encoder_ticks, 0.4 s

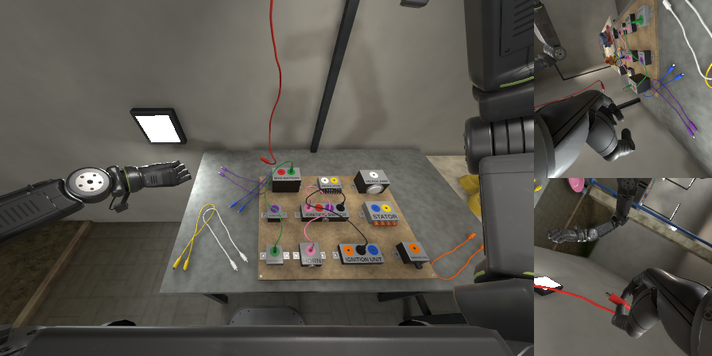R joints 94 33 -40 99 106 -64 -80, 486 -16 623, 76 58 -28, -61 79 0, 0, tips 15 29 90, 16 48 91, 5 37 53, -9 36 47, -18 35 42. L joints 25 85 -41 121 126 -18 -124, 491 260 220, 86 -13 -50, 15 99 0, 7, tips 14 -26 91, 15 -53 92, 5 -37 62, -8 -34 56, -18 -33 50. Torso joints 821. Base. Head 0 50. Camera 131 1 622, 64 0 -77, 0 -100 0
3114,2418,1596,3169,3258,1324,1134,0,15,29,90,16,48,91,5,37,53,-9,36,47,-18,35,42,2328,3018,1582,3423,3478,1840,640,7,14,-26,91,15,-53,92,5,-37,62,-8,-34,56,-18,-33,50,821,0,0,2048,2049,2617

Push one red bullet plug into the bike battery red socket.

3115,2418,1596,3169,3258,1324,1134,0,18,45,81,18,33,81,5,37,53,-9,36,46,-18,35,42,2328,3018,1582,3423,3479,1840,640,7,14,-25,91,14,-54,92,5,-37,62,-8,-34,56,-18,-33,50,821,0,0,2048,2047,2618
